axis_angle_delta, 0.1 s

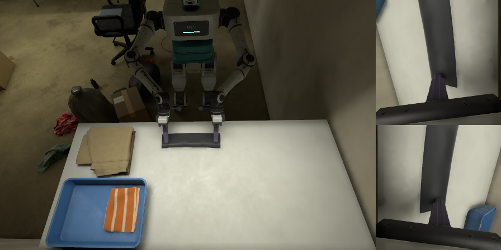R 733 -153 839, 59 0 -81, 81 0 59, 0. L 731 133 839, 59 0 -80, -80 0 -59, 0. Base. Camera 1192 35 1869, -48 -5 -88, -2 100 -5

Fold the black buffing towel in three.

right position: 0.0 0.0 -0.5; rotation: 0.16 0.99 -0.02 0.3
left position: 0.0 0.0 -0.5; rotation: 0.10 0.96 0.28 0.3; gripper: 0.0
